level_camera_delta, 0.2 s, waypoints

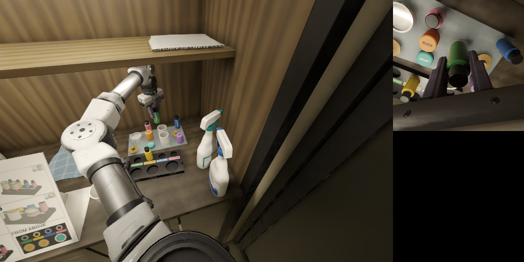R -209 424 602, 0 100 1, 59 -1 81, 29. Base. Camera 648, 0 67 74, 100 0 0

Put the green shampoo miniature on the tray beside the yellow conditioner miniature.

R482496448499496500496 B500500500
